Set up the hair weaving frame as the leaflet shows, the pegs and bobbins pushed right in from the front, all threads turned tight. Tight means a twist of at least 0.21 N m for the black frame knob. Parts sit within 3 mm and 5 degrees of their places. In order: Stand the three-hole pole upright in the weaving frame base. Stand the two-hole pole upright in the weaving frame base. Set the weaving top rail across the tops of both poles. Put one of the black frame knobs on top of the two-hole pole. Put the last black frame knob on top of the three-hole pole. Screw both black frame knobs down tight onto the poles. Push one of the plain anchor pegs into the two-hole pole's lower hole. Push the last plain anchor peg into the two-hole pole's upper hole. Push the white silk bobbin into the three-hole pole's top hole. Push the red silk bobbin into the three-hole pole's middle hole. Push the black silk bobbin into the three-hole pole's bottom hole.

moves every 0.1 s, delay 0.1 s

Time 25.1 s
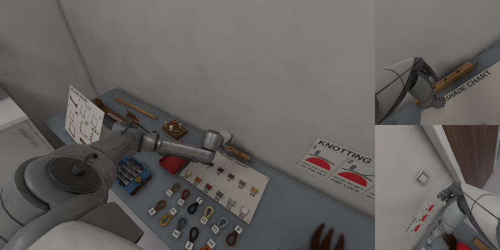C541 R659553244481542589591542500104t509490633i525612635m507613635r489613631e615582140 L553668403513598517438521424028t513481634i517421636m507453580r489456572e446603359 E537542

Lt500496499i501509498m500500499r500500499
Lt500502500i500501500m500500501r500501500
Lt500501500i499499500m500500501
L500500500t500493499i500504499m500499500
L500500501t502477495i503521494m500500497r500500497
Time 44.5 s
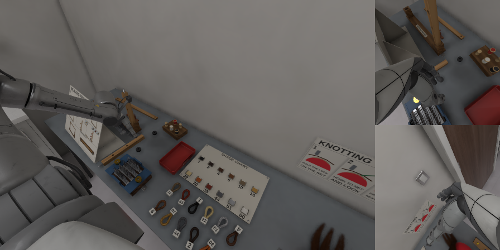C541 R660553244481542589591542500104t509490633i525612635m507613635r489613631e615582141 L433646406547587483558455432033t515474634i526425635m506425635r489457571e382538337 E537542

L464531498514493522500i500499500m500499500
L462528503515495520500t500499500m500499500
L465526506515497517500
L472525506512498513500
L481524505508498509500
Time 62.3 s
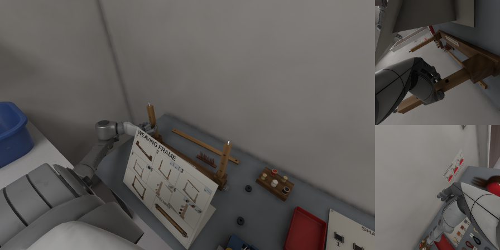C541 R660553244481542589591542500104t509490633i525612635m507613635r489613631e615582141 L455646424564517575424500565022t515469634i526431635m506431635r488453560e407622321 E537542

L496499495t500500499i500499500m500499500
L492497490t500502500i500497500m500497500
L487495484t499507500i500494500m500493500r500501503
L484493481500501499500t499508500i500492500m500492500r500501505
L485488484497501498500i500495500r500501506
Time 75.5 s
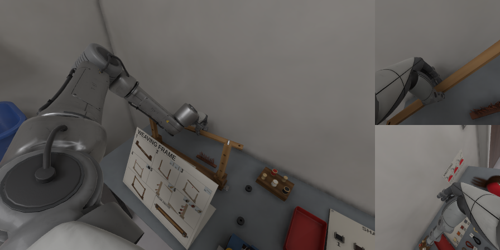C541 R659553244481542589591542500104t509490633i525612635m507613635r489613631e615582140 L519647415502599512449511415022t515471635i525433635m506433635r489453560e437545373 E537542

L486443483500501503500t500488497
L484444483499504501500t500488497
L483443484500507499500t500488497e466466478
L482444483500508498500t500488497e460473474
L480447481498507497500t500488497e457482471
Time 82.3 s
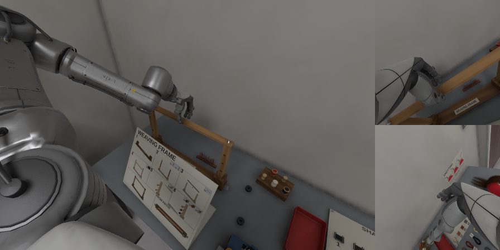C541 R660553244481542589591542500104t509490633i525612635m507613635r489613631e615582140 L498607394501600499438500422029t514475635i526430635m507430635r489453560e404520353 E537542

L505472492498511504500i500491500m500491500r500503507e503484496
L511476486497521507500t500502500m500495500r500502507
L515484483496526510500
L516492481496527510500t500499500e520489510
L516497479496528510500r500500501e524491512
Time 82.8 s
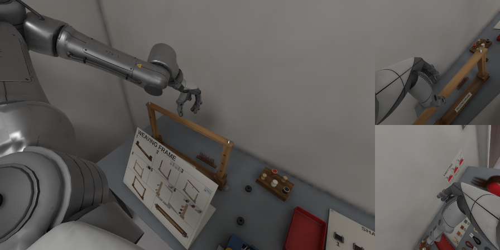C541 R660553244481542589591542500104t509490633i525612635m507613635r489613631e615582140 L503595388489599496417488445045t513480634i526419635m507419635r489457570e406512352 E537542

L516500476496529510500
L518501470496529509500
L520502465495528509500
L523506458495529508500
L526510452496530506500e545492515
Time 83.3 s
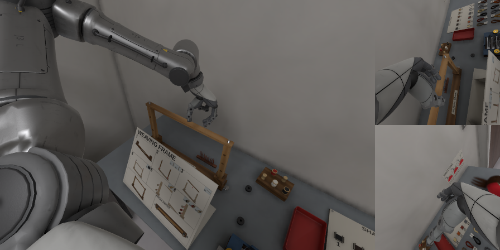C541 R660553244481542589591542499104t509490633i525612635m507613635r489613631e615582140 L513596372470595501405470496044t514480634i526419635m507419635r489457571e421507358 E537542

L527517451496530505500e550495515
L527523453496529505500e555501516
L527530458497529503500e557510516
L527535463497530502500e558517515
L526540465496530501500e559525513
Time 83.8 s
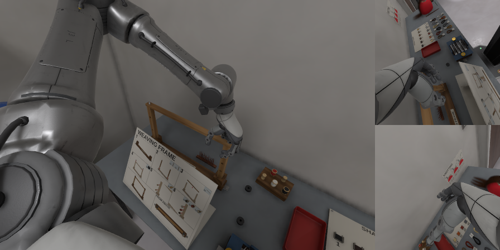C541 R659553244481542589591542499104t509490633i525612635m507613635r489613631e615582140 L527608348465593514421463549044t514480634i526419635m507419635r489457571e448506366 E537542

L527542467495528500500e559532510
L527544469495527500500e557537507
L526546470494526499500e553542504
L524547472493524497500e544548502
L522548475491523495500e536554500
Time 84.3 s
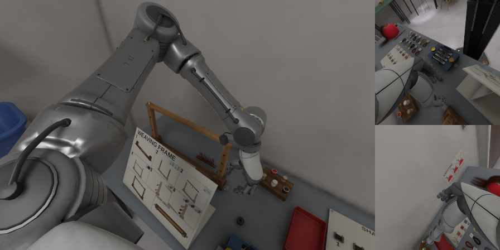C541 R659554244481542589591542499104t509490633i525612635m507613635r489613631e614582140 L542632331473594522458468585044t514480634i526419635m507419635r489457571e480523370 E537542

L519549478488522492500e523559500
L516550481486521489500e510563500
L512549485486519488500e503564498
L508546489488515489500
L504538493492510492500
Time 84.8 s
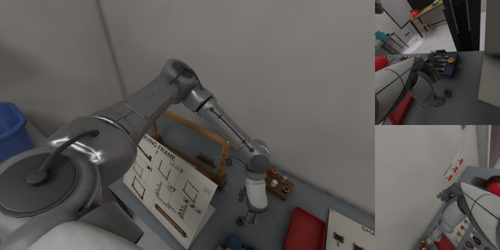C541 R659554244481542589591542500104t509490633i525612635m507613635r489613631e614582140 L552657320492599508489491599044t514480634i526419635m507419635r489457571e491554369 E537542

L501527497496505496500
L500515499498502498500
L499506499
hold
hold
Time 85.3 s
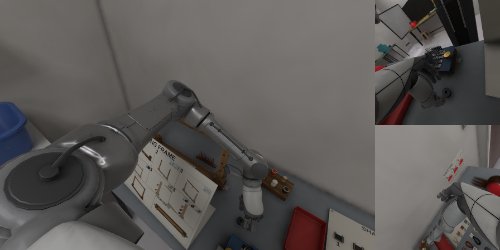C541 R659553244481542589591542500104t509490633i525612635m507613635r489613631e614582140 L554670318500600499499501600044t514480634i526419635m507419635r489457571e490570367 E537542

hold
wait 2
L499508500
L499518501501500500500e505511495
L499521501e506513494
L499519500e505514494
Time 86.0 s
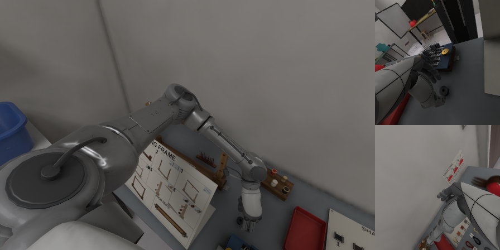C541 R659553244481542589591542500104t509490633i525612635m507613635r489613631e614582140 L554675318499600500498500600044t514480634i526419635m507419635r489457571e491572366 E537542

L499515500500500499500e503513495
L498511500
L499506500
L499501499
hold
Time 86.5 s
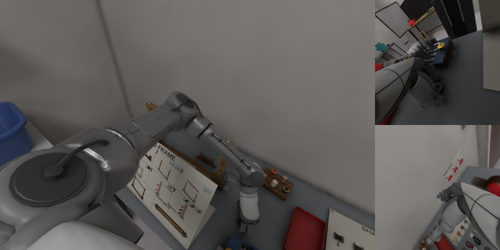C541 R659553244481542589591542500104t509490633i525612635m507613635r489613631e614582140 L554682318500600500498500600044t514480634i526419635m507419635r489457571e492578364 E537542

hold
L499500500t500499500i500502500m500501500
Lt501495500i500505500m500505500
Lt501492500i500508500m500508500
Lt502490500i500510500m500510500
Lt501491500i500505500m500505500
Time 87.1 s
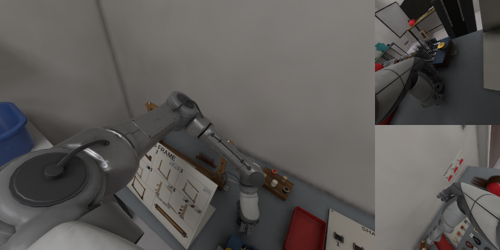C541 R659553244481542589591542500104t509490633i525612635m507613635r489613631e614582140 L554682318500600500498500600035t514475634i526424635m507424635r489457571e492578364 E537542

Lt500498500i500505500m500505500
Lt500497499i499503499m500502499
Lt501487496i499508498m500507497r500499498
Lt502475491i498511496m500511495r500500497
Lt502474491i498512496m499511495r500500497
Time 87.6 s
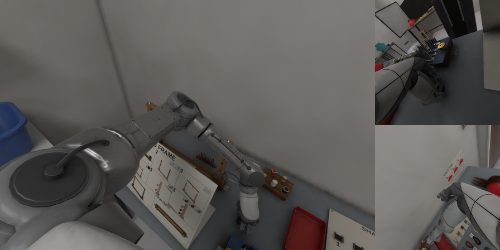C541 R659553244481542589591542500104t509490633i525612635m507613635r489613631e614582140 L554682318500600500498500600024t515470634i526430635m507430635r489456570e492578364 E537542

Lt502474491i498514495m499513495r500500497
Lt502478493i498513496m500511496r500500497
Lt501483495i498511497m500508497r500499497
Lt501483495r500499497
L499497500t501482495r500499497
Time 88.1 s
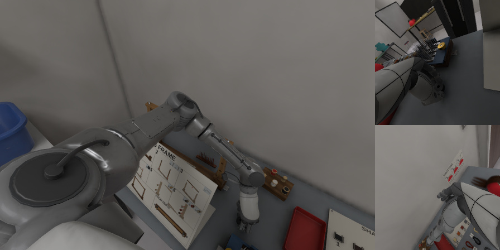C541 R659553244481542589591542500104t509490633i525612635m507613635r489613631e614582140 L554682318500600500498500600022t515469633i526430635m507431634r489456565e492578364 E537542

L499490500t501482495i499510497r500499497
L498482500501499500500t501482494
L497471501503497501500t501482494r500499498e499473508
L495464503506493502500t501482494r500499499e499461510
L493464506510488503500t501481494i498511497e500455509
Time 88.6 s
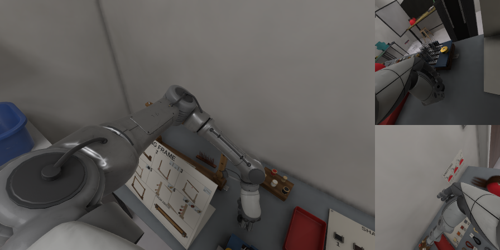C541 R659553244481542589591542500104t509490633i525612635m507613635r489613631e614582140 L554676318500600501497499600022t515469634i526431635m506431634r489455561e491571367 E537542

L492469507512485504500t501478493i498512496m500510497e502453506
L491472508513483504500t501475492i498514496m500511496e505455502
L491474508514483504500t502474491
L490476509514483503500t501474491
L489476510513482502500t501475491i497514495
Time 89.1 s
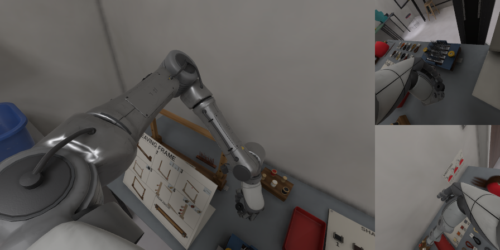C541 R659554244481542589591542500104t509490633i525612635m507613635r489613631e614582140 L550658323490597524471474592021t516468633i527431635m506431635r489454560e492547369 E537542

L484472514513480499500t501475491
L478468519513479496500t501475491
L475469522512481492500t501474491
L473471522510484489500t501475491
L473474521507487487500t501475491
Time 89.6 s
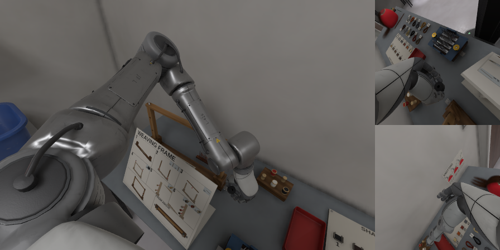C541 R659554244481542589591542500104t509490633i525612635m507613635r489613631e614582140 L542644332482590539442458570021t516468633i526431635m506431635r489454560e476538374 E536542

L474477521505490486500t501474491
L474480520505492486500t501474491
L474481521505492486500t501475491e440499492
L473481522504492485500t501475491e451476487
L473482521503493484500t501475491e453468484
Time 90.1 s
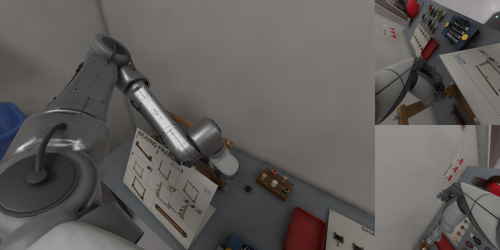C541 R659554244481542589591542500104t509490633i525612635m507613635r489613631e615582140 L529629345498588548418471550021t515468633i526431635m506431635r489454560e442539374 E537542

L473481520502494484500t501474491e444484479
L472481522501493484500t501475491e436501473
L472481524500491484500t501475491e438502470
L472481525499490484500t501475491i497515495e446500467
L474480527496489485500t501475491
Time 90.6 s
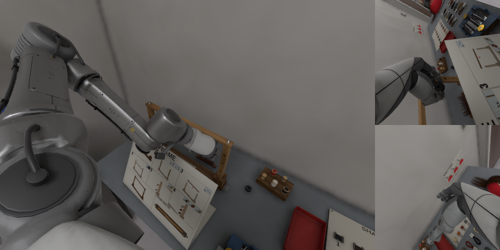C541 R660553244481542589591542500104t509490633i525612635m507613635r489613631e615582140 L516618357517585551407497536021t515468633i526431635m506431635r489454560e411531362 E536542

L475479528492488487500t501475491
L480482526488488490500t501475491
L485486522486489493500t501475491
L488487521484491496500t501475491
L488487520484492498500t500477492i498513496m500510496
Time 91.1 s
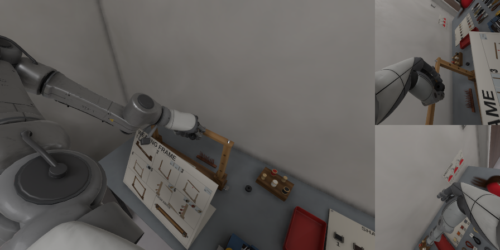C541 R660553244481542589591542500104t509490633i525612635m507613635r489613631e615582140 L505608370525588540403521514021t515469633i526431635m506431635r489454560e392528347 E537542

L488488517487494499500t500481494i498511496m500508497
L488490513489496499500t500479493i498513496m500509496
L488491511491497500500t500480493i498512496
L484489515489497501500t499483495i498511497m500507497
L473484524482497503500t500480494i498512497m500508497
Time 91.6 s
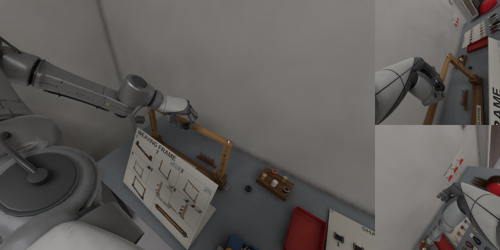C541 R660553244481542589591542500104t509490633i525612635m507613635r489613631e615582140 L499603378524595520403525499022t515469633i526431635m507431635r489454560e390523342 E537542

L462481533479496505500t500477492i498513496m500510496
L457482539482495506500t500474491i498515495m500511496
L458486542488493506500t500474491
L460491543494492507500t500474491
L461496544499491507500t500474491i497514495
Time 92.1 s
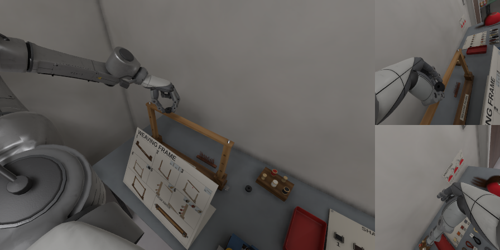C541 R660553244481542589591542500104t509490633i525612635m507613635r489613631e615582140 L480595395516598492402514484022t515469633i526431635m507431635r489454560e390521341 E537542

L463500546503490508500t500474491
L465503544505490508500t500474491
L470507540506491507500t500474491
L476511531505492506500t500474491
L485513520504495504500t500474491
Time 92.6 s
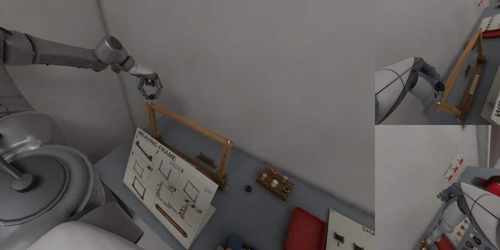C541 R660553244481542589591542500104t509490633i525612635m507613635r489613631e615582140 L461595419504600497406503467022t515469634i526431635m507431635r489454560e393522344 E537542

L492512510t500474491
L496507504502499501500t500475492i498513496m499510496
L499502500501499501500t499482495i498510497m499507498
L500500499t499482495
Lt499482495
